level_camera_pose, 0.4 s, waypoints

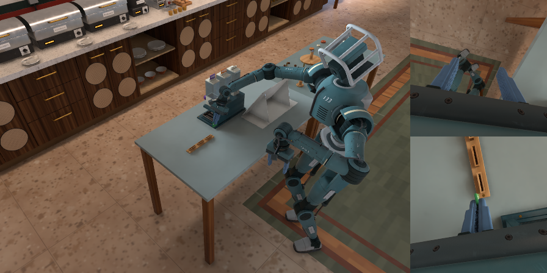R 32 1248 1568, -31 91 -29, -70 -1 71, 3. L 299 1042 979, 1 100 0, -73 1 68, 67. Base. Camera 1362, -2 66 75, 100 2 0
R508812642469591471430499571003 L575760495501600500427501568067 B500500500

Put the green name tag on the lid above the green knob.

R509772644469591471430499571000
